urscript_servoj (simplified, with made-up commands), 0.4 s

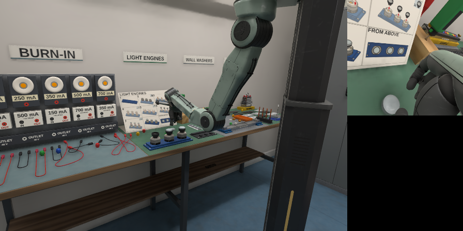R joints 26 18 93 -30 -86 49, 568 -337 844, 1 -3 -100, 19 -98 3, 23, tips 22 27 129, 22 86 131, 8 52 90, -13 48 79. Torso joints 645. Base. Camera -24 826 1233, 44 -86 -24, -89 -46 2
servoj([0.4492, 0.3107, 1.6236, -0.5264, -1.5003, 0.8533])
rq_move(203)
set_thumb([0.022, 0.027, 0.129])
set_index([0.022, 0.086, 0.131])
set_middle([0.008, 0.052, 0.090])
set_ring([-0.013, 0.048, 0.079])
set_torso([0.645])
set_base([0.000, 0.000, 0.0000])

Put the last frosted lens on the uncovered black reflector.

servoj([0.4432, 0.3068, 1.5630, -0.5333, -1.4453, 0.8914])
rq_move(204)
set_thumb([0.023, 0.027, 0.129])
set_middle([0.008, 0.052, 0.089])
set_ring([-0.014, 0.049, 0.079])
set_base([0.000, 0.000, -0.0001])
